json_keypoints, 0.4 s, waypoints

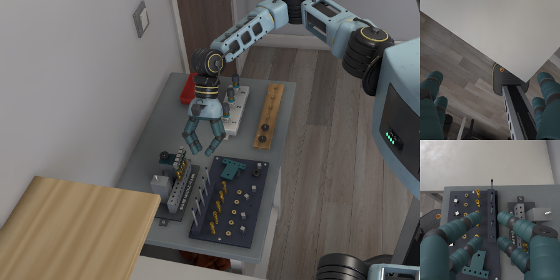R 468 -318 191, 32 47 -82, 82 -57 0, 18, tips 19 -17 131, 19 17 131, -19 17 131, -19 -17 131. L 444 259 285, 0 0 -100, 0 -100 0, 112, tips 19 66 131, 19 -66 131, -19 -66 131, -19 66 131. Base. Camera 626 467 1072, -15 -67 -73, -94 34 -11
{"right": {"points": [428.9, -374.9, 289.7, 452.2, -307.5, 191.4, 483.2, -329.0, 191.2], "thumb": [18.6, -16.9, 130.9], "index": [18.6, 16.9, 131.2], "middle": [-18.6, 16.9, 131.2], "ring": [-18.6, -16.9, 131.3]}, "left": {"points": [444.0, 259.1, 404.8, 443.7, 193.2, 284.8, 443.6, 324.9, 284.8], "thumb": [18.6, 66.1, 131.0], "index": [18.6, -66.1, 131.0], "middle": [-18.6, -66.1, 131.0], "ring": [-18.6, 66.1, 131.0]}, "base": [0.0, 0.0, 0.000]}

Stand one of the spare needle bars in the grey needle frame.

{"right": {"points": [427.1, -374.4, 290.7, 450.4, -306.9, 192.3, 481.8, -328.7, 192.2], "thumb": [18.6, -17.1, 130.3], "index": [18.6, 16.5, 131.1], "middle": [-18.6, 16.5, 131.1], "ring": [-18.6, -16.5, 131.1]}, "left": {"points": [442.1, 259.7, 405.5, 442.1, 193.7, 285.5, 441.9, 325.4, 285.4]}, "base": [5.4, -2.7, 0.016]}
